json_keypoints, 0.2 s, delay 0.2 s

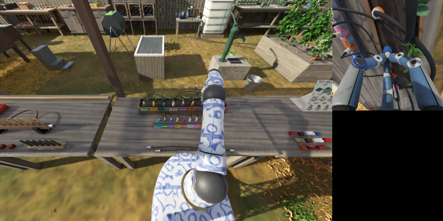R 668 -171 150, 1 -1 -100, 75 -66 2, 7, tips 0 -11 146, 10 6 146, -11 6 147. Base. Head 0 51. Camera 15 151 824, 63 0 -78, 0 -100 0
{"arm": {"points": [666.4, -169.8, 269.5, 657.8, -161.9, 149.3, 678.2, -180.0, 149.8], "thumb": [0.0, -11.3, 146.2], "index": [10.1, 5.5, 146.2], "middle": [-10.5, 5.8, 146.6]}, "base": [0.0, 0.0, 0.000], "head": [-0.005, 0.893]}

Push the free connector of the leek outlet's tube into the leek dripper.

{"arm": {"points": [667.2, -170.2, 286.7, 653.6, -158.2, 166.5, 682.5, -183.8, 166.9], "thumb": [0.0, -16.3, 146.2], "index": [16.0, 8.8, 147.0], "middle": [-14.5, 7.8, 146.6]}, "base": [0.1, 0.1, 0.000], "head": [-0.004, 0.893]}
